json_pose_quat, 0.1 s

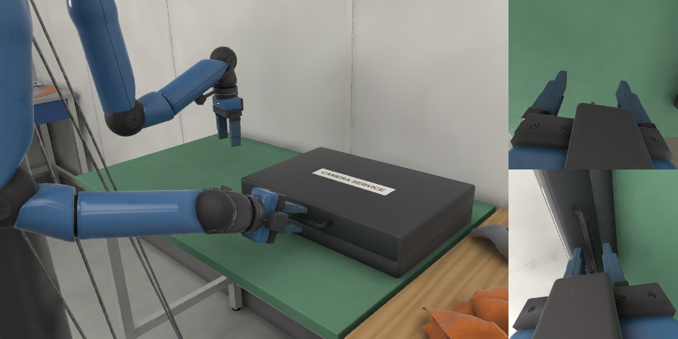R 467 -56 64, 74 53 -41, -33 -24 -91, 30. L 361 405 106, -1 0 -100, 36 -93 0, 78. Base. Camera 315 -881 498, 8 93 -36, 99 -11 -6
{"right": {"position": [0.467, -0.056, 0.064], "rotation": [0.481, -0.748, 0.384, -0.249], "gripper": 0.030}, "left": {"position": [0.361, 0.405, 0.106], "rotation": [0.002, -0.983, -0.184, 0.004], "gripper": 0.078}, "base": [0.000, 0.000, 0.000]}

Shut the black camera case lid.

{"right": {"position": [0.454, -0.065, 0.072], "rotation": [0.481, -0.747, 0.382, -0.253]}}
